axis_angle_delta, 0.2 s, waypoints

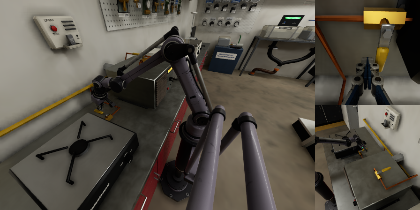R 587 112 75, 43 0 -90, 1 100 1, 0. Camera 36 404 535, 33 -68 -65, -90 -43 0

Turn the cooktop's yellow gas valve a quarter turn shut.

position: 0.2 0.4 0.1; rotation: 0.75 -0.58 0.31 0.4
